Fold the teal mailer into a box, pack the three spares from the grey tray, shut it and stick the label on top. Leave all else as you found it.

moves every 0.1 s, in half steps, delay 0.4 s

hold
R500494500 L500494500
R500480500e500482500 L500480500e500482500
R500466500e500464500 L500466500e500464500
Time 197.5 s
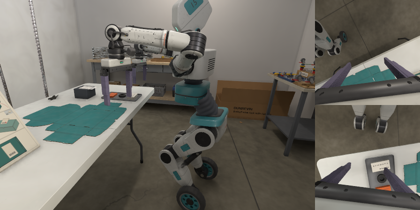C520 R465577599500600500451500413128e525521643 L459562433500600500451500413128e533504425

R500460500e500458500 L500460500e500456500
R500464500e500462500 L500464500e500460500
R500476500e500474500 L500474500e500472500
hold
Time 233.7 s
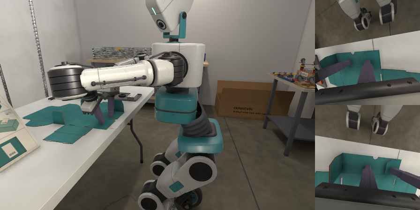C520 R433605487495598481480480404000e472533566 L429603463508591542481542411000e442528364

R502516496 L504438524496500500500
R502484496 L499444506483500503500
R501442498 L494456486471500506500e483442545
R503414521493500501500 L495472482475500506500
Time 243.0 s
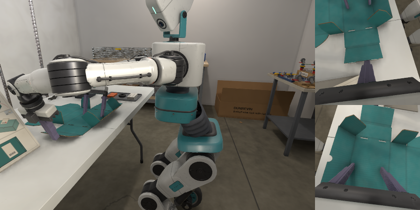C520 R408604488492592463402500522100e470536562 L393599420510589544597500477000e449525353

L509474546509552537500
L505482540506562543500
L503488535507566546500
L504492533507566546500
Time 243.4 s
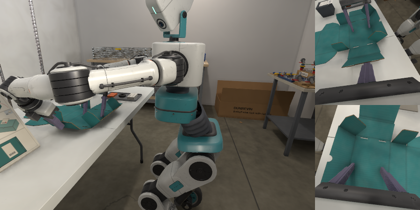C520 R408604488492592463402500522100e470536562 L396591431514580558592511463000e450526353

L503494535505566545500
L502494537505566545500
L504496538504562542500e487496518
L505498540504558538500e485494522
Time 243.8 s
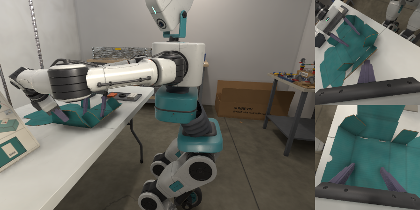C520 R408604488492592463402500522100e470536562 L397587438513582556556540428000e447526356

L505500545507550532500
L500502542504540524500
L468502520492524516500
L428502498478508509500
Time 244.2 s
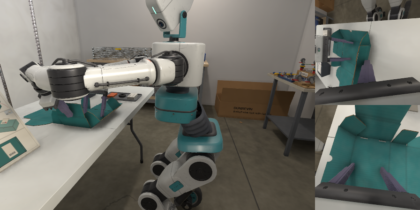C520 R408604488492592463402500522100e470536562 L398585446512584553503553415000e445525360

L403500493468500507500
L395500500463498509500
L395504511462496515500
L396512518467494522500
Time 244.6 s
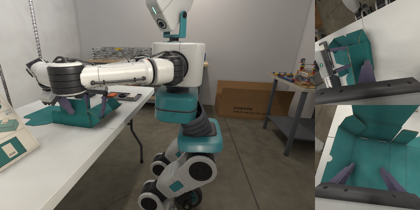C520 R408604488492592463402500522100e470536562 L392585451511588545478547414000e439524370

L403526531478492532500
L410540543489492541500
L425552555495494542500
L444556560499494535500
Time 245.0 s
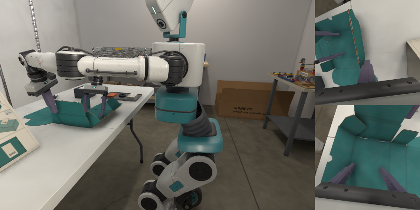C520 R408604488492592463402500522100e470536562 L371585453501598521476521405000e432519398

L468540542501496521500
L486518515
hold
hold
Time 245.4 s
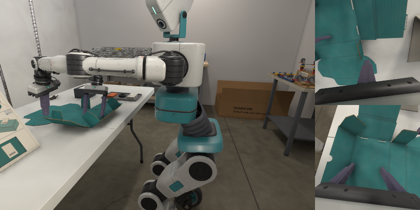C520 R408604488492592463402500522100e470536562 L356594465474595515476509403000e433524409

hold
L497504501
L497506501
hold
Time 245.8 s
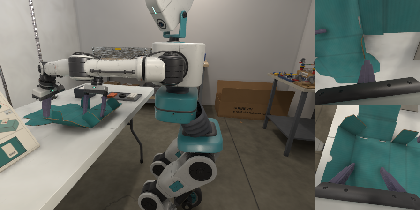C520 R408604488492592463402500522100e470536562 L354596467470594516477509403000e433525410

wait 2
L512504497
L529504492
L532498489e498478453
L528492493500500500500e500476462
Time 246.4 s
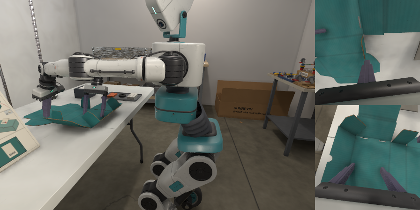C520 R408604488492592463402500522100e470536562 L354596467470594516477509403000e433525410

L529488494499500502500e502476463
L534488494501500503500
L539484492502500501500
L545482489500500500500
